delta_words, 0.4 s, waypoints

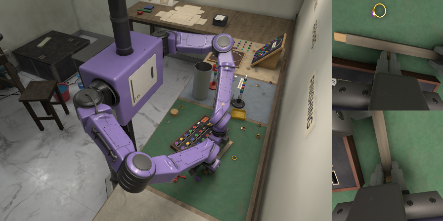R 190 914 536, 17 97 19, 75 0 -66, 19. L 245 901 631, 10 99 -7, -65 1 -76, 5. Base. Camera 930, -1 70 71, 100 1 0

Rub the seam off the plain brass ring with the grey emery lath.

R away 3 tipaway 0 close 19 L right 29 away 31 tipnear 3 tipright 3 close 5 B500500500
